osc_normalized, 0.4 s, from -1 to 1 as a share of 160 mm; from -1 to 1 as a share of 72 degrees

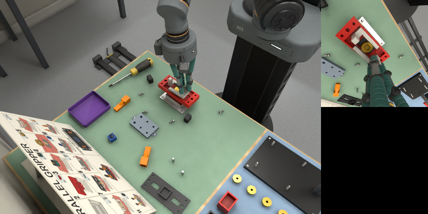R 388 -58 100, 0 17 -99, -100 -3 -1, 15. Base. Camera 840 297 809, -40 -42 -82, -69 72 -3

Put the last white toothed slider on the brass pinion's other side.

[0.006, 0.009, -0.035, -0.022, 0.003, -0.002, 0.85, 0.000, 0.000, 0.000]
